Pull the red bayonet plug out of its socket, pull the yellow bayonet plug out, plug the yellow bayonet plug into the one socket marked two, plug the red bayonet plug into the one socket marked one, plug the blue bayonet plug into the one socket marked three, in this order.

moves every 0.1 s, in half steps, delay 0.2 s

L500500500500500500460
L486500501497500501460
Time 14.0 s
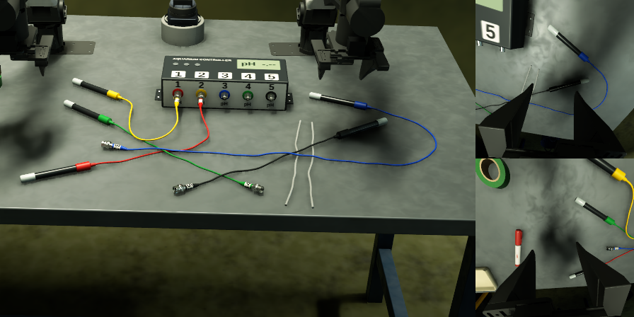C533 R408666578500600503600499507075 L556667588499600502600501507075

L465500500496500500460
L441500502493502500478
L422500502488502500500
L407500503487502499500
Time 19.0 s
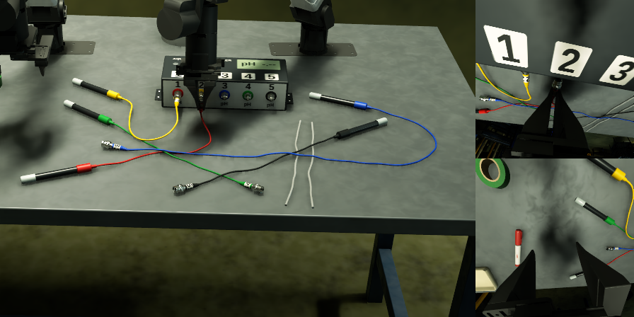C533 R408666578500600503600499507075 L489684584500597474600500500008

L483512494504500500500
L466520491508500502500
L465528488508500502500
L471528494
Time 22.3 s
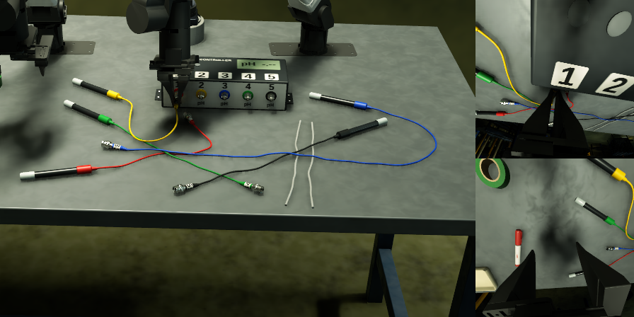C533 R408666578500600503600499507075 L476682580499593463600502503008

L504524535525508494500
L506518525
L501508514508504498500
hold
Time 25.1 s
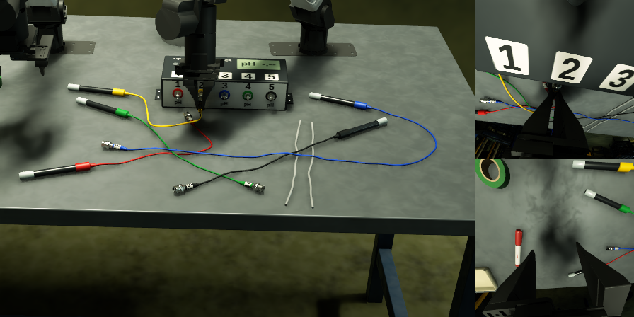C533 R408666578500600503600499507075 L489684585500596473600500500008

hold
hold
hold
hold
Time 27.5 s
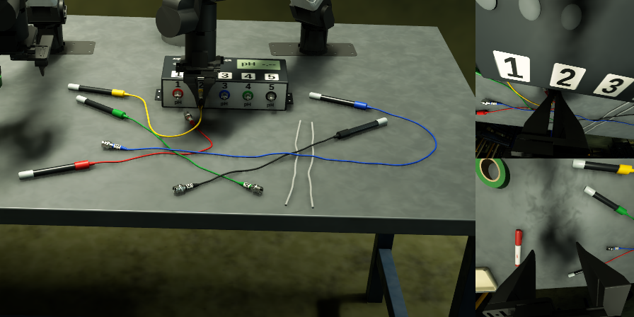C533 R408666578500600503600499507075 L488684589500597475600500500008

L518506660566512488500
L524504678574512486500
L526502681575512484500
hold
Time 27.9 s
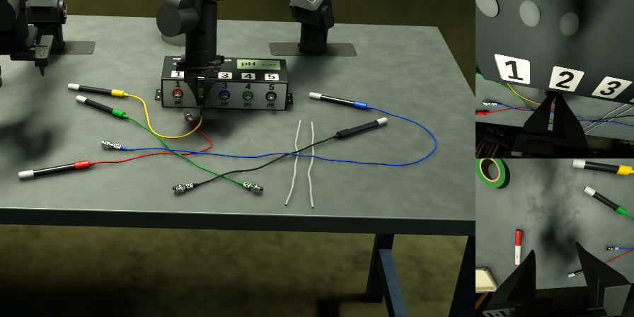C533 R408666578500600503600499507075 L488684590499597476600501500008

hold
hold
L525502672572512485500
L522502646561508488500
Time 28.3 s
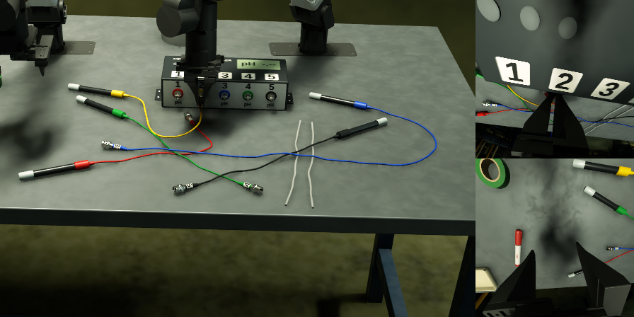C533 R408666578500600503600499507075 L488684591499597477600501500008

L519500616550506490500
L514500585537504492500
L511498556525502497500
L506496525514500499500
L503496499503498502516
L500496496501498503500
hold
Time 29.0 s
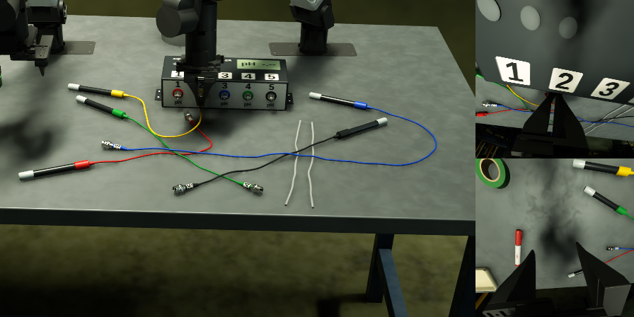C533 R408666578500600503600499507075 L489684589500597475600501501022

hold
L498496503504498500500
L497498510511498493500
L495500516518500485500
L496504519523500481500
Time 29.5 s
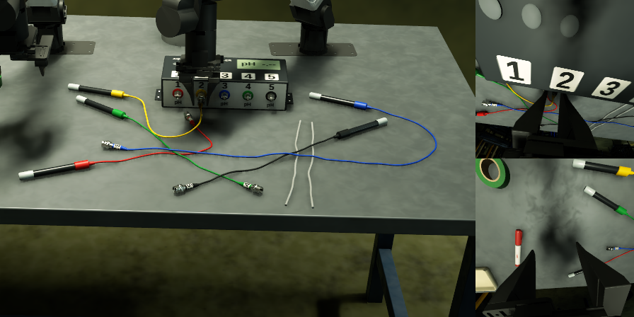C533 R408666578500600503600499507075 L488684589500597476600500501024

L499506521524498479500
L500504519524496479500
L500504516521498480477
L499502509514500485500
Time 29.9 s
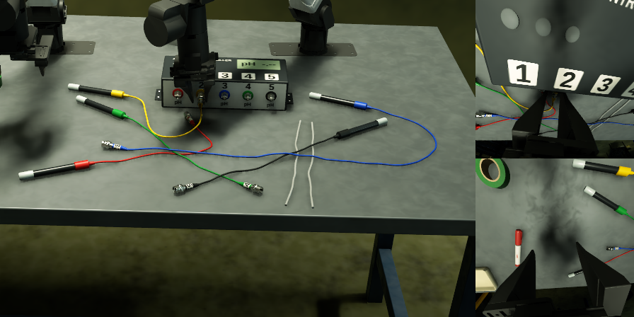C533 R408666578500600503600499507075 L488684592512599491599488501024

hold
hold
L493502503502500504500
L496500500501500517500
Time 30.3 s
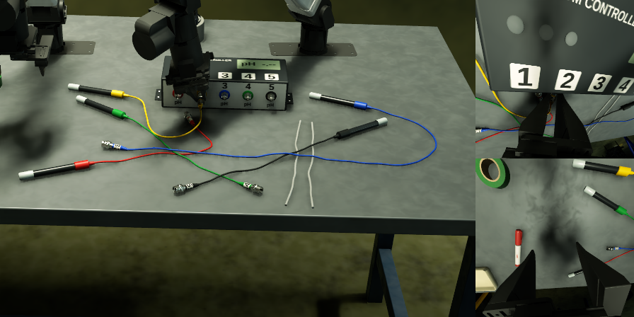C533 R408666578500600503600499507075 L489684594521598498598479501013

L497498498500500531500
L496498500500500539500
L496498500500502539500
L497496501500502539500
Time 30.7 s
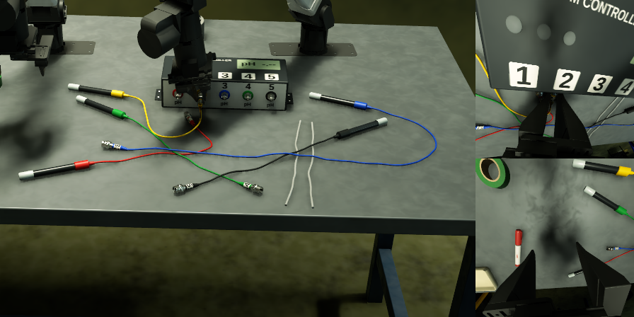C533 R408666578500600503600499507075 L489684593509600498600491501013

L497496501500502539500
L496496502499504537500
L496496502499504537500
L497496501498504538500
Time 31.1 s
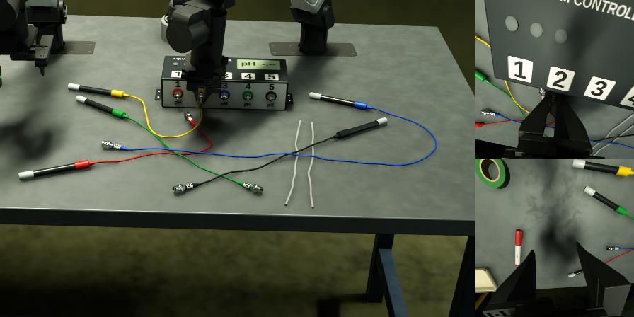C533 R408666578500600503600499507075 L489684593484599497599516502013

L497496501499504537516
L497496501499504525500
hold
L499494502
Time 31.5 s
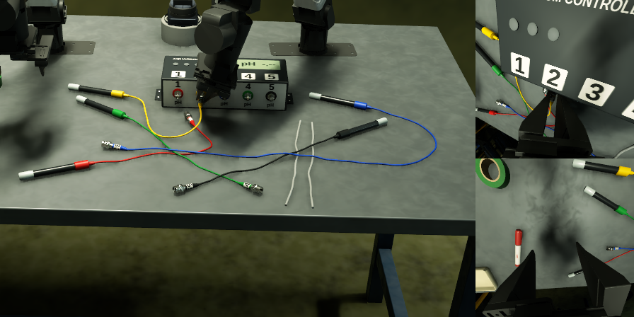C533 R408666578500600503600499507075 L488683593462593497593538502029

L499496502498502499500
L499500502498502487500
L498502503502502473500
L495502504502502466500
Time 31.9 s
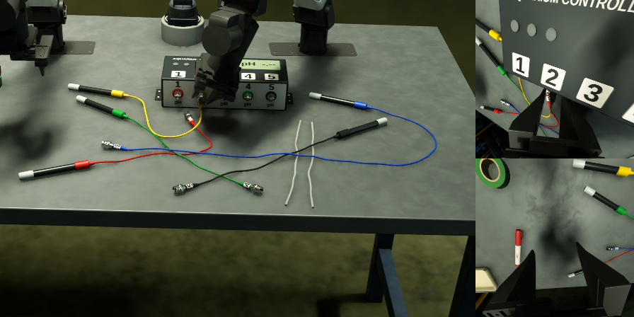C533 R408666578500600503600499507075 L488684593461592498592539501029

L496504502501500463500
L501506503501500463500
L502506501501500463500
L502504501501500463500
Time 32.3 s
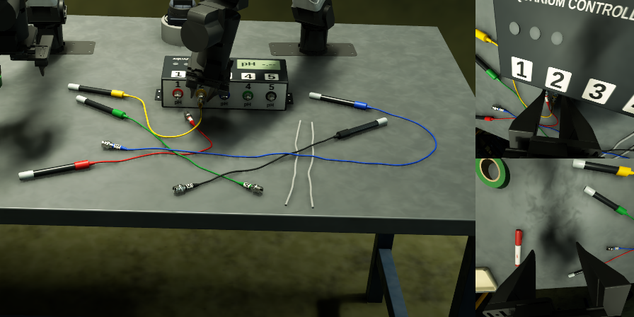C533 R408666578500600503600499507075 L488684594483599498599517501029

L500502500501500463500
L500502500501500463500
L502502501501500468471
L502502501500500477500
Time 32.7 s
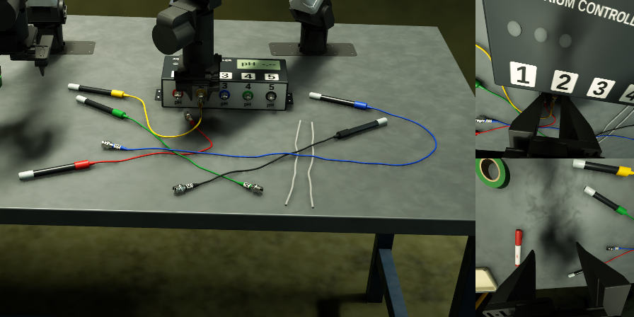C533 R408666578500600503600499507075 L488684594507600499600493500029

hold
hold
L494502499500498504500
L495500497499498518500
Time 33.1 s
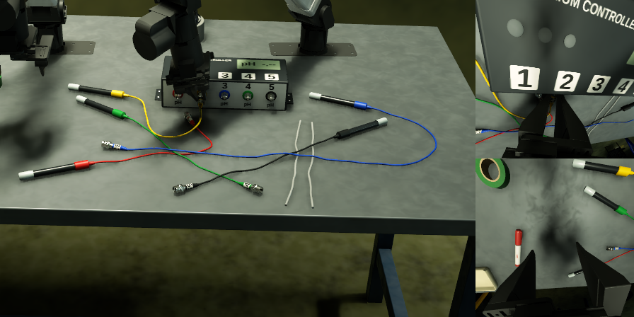C533 R408666578500600503600499507075 L489684594521598499598479500013

L495498497498500531500
L495498497499500541500
L495498497499500541500
L497498498499500541500
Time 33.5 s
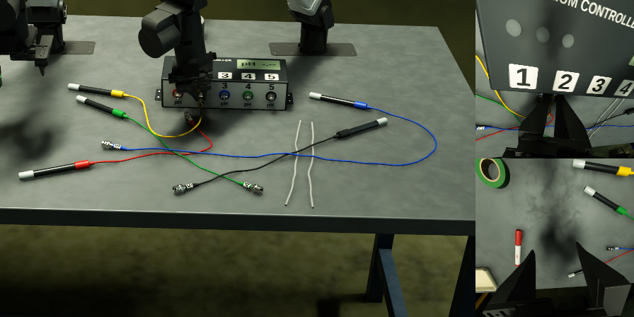C533 R408666578500600503600499507075 L489684593508600499600492501013

L497496498497500540500
L497496498497502540500
L498496496497502540500
L498496496497502540500
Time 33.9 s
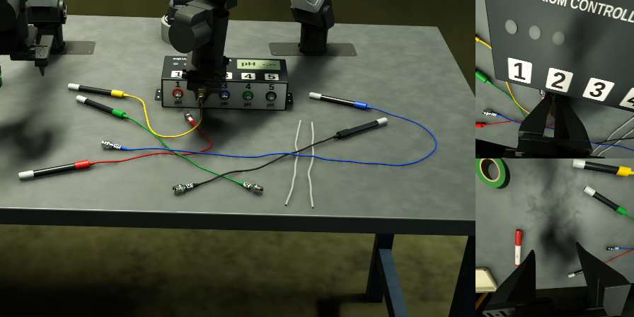C533 R408666578500600503600499507075 L489683593482598498598518501013

L497496498497500540500
L497494498497500540500
L499494497496502542500
L499494497496502542500
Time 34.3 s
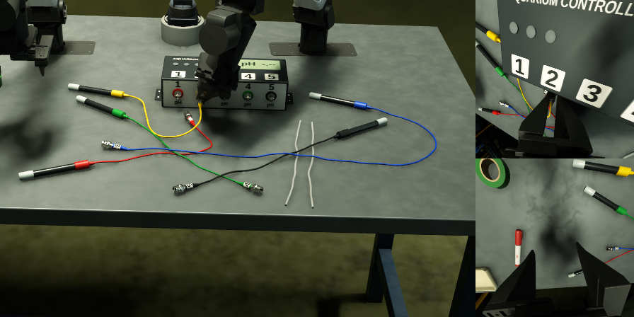C533 R408666578500600503600499507075 L488683593457590498590543501013

L499494495493502538500
L499490474487500525500
L501488456480496514500
L503486453477496507500
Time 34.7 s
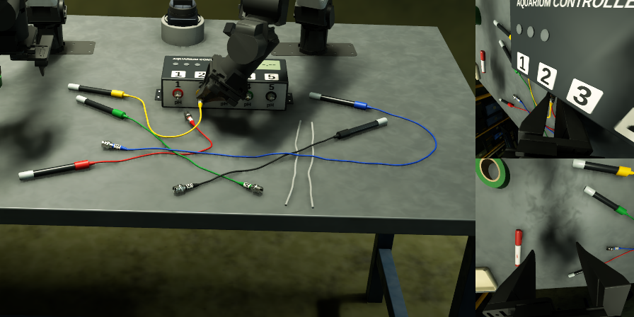C533 R408666578500600503600499507075 L488683593436577497577564500013

hold
hold
L503490476491498507500
L503492495499500506510
L504492498500500507500
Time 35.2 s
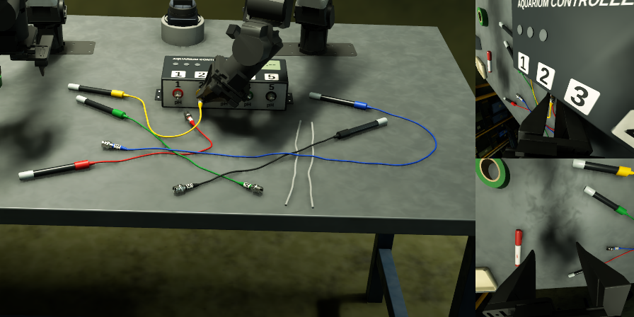C533 R408666578500600503600499507075 L488683593436577497577564500013

L504494498
hold
L504498498
L504500486500502500500
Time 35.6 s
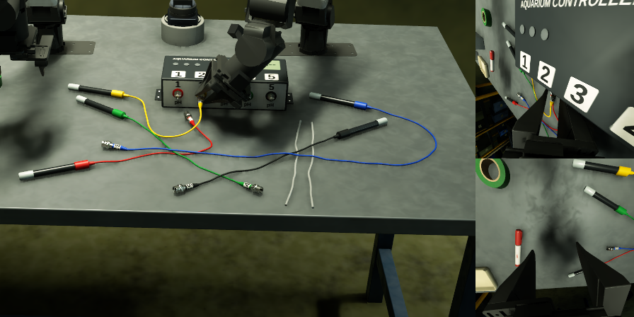C533 R408666578500600503600499507075 L489683593434575497575566501023

L502502478501502498500
L498496480501502487500
L499490490502502473500
L502486492502498466500
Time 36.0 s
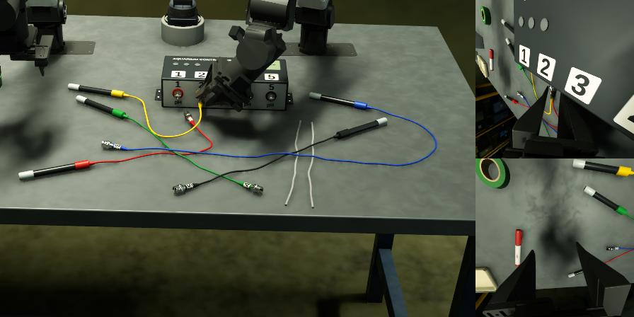C533 R408666578500600503600499507075 L489683591436577498577564500023

L501486494501496463497
L500490493501494463500
L496492488501492463500
L490496485500488465500
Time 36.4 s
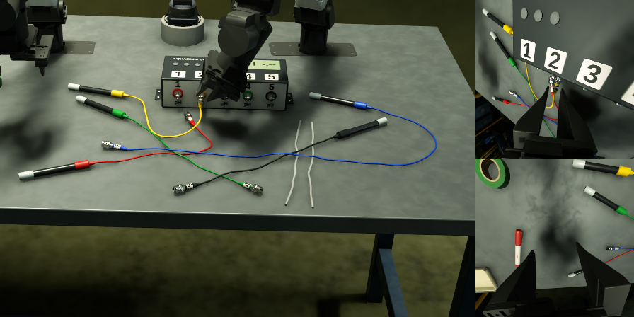C533 R408666578500600503600499507075 L489679589456590497590544502020

L489496484499484467500
L486498485501482468500
L484502484501482468500
L483506482498482468500
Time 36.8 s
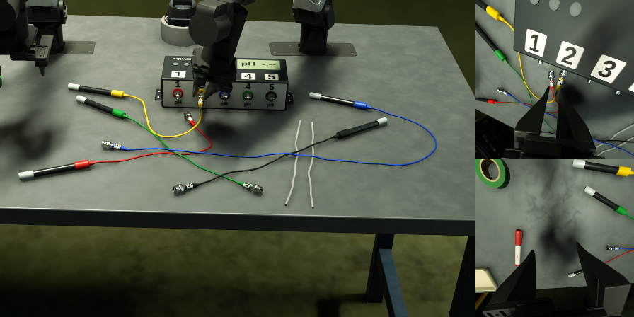C533 R408666578500600503600499507075 L487678586478597494597522512020

L484510484500482469500
L488516486499488478500
L492520490500494488500
L497516498
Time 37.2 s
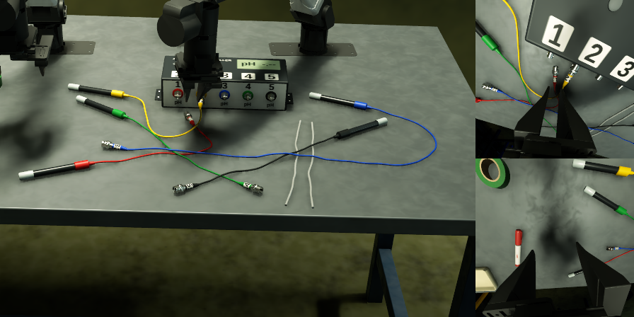C533 R408666578500600503600499507075 L484680582497600491597504522020

L497508498499498497500
L498504499
hold
L500504500500500500500
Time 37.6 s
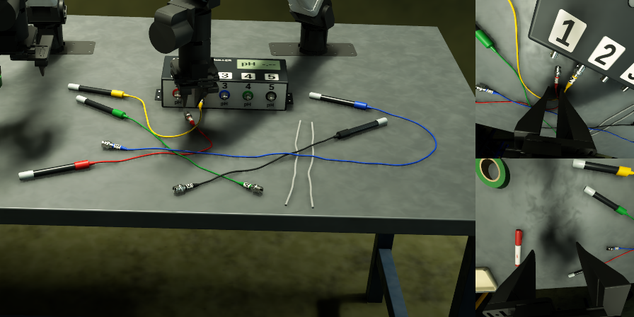C533 R408666578500600503600499507075 L484681582500600491597503523020

hold
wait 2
L500516504494494487500
L500532507489488475500
L500540507487486471500
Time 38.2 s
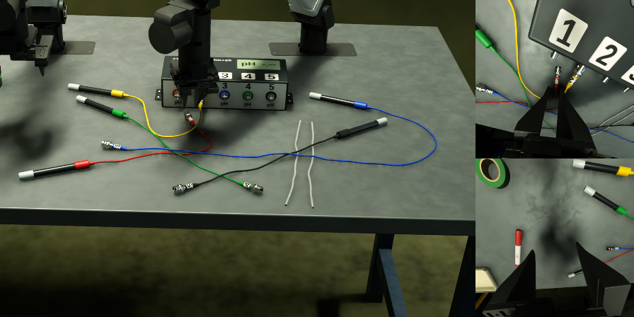C533 R408666578500600503600499507075 L483682582500600491597502524020

L502542504488486477500
L508538498492490486500
L513532494
L508522498
